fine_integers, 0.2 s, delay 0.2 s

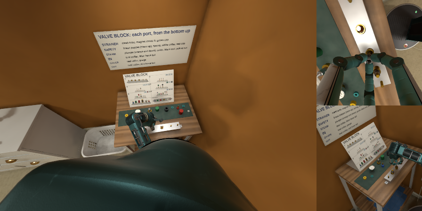R 366 166 99, 7 -19 -98, -92 37 -14, 10, tips 0 -14 152, 11 6 152, -12 7 152. Base. Head 20 57. Camera 96 24 844, 51 18 -84, 34 -94 0
36647,16636,9857,17091,-25577,3122,1014,0,-1369,15244,1109,640,15235,-1179,681,15215,0,0,0,3430,9954

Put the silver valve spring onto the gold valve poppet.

36612,16641,8835,17096,-25586,3115,0,0,-806,15028,510,241,14837,-583,283,14921,4,0,2,3428,9954
